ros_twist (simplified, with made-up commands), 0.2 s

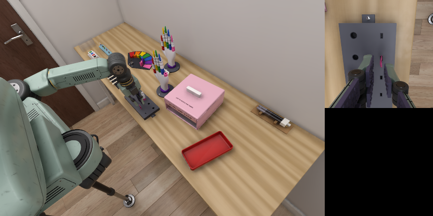R 522 223 861, 8 0 -100, -100 1 -8, 15. Base. Camera 360 -337 1495, 28 55 -79, 78 -61 -15

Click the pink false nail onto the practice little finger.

twist: {linear: {x: 0.000, y: 0.000, z: -0.079}, angular: {x: 0.00, y: 0.00, z: 0.00}}
gripper: {position: 0.015}
cmd_vel: {linear: {x: 0.000, y: 0.000}, angular: {z: 0.00}}
